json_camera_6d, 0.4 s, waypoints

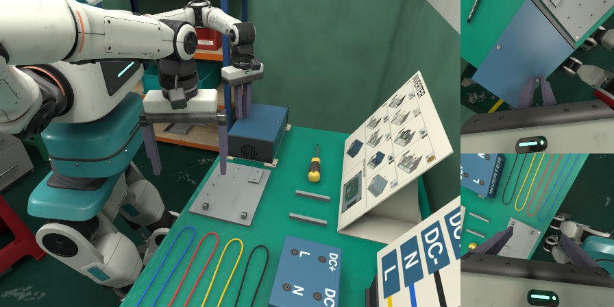R -84 29 649, 3 82 57, -100 1 4, 128. L 41 -133 1039, 2 82 57, -85 31 -43, 18. Base. Camera 579, -3 -82 -57
{"right": {"position": [-0.084, 0.029, 0.649], "rotation": [-0.028, 0.573, -0.819, -0.999, 0.006, 0.039], "gripper": 0.128}, "left": {"position": [0.041, -0.133, 1.039], "rotation": [0.529, 0.476, -0.703, -0.849, 0.313, -0.426], "gripper": 0.018}, "base": [0.000, 0.000, 0.000]}

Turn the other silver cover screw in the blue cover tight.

{"right": {"position": [-0.084, 0.029, 0.649], "rotation": [-0.028, 0.573, -0.819, -0.999, 0.005, 0.038], "gripper": 0.128}, "left": {"position": [0.041, -0.133, 1.039], "rotation": [0.992, 0.052, -0.115, -0.124, 0.567, -0.814], "gripper": 0.018}, "base": [0.000, 0.000, -0.001]}
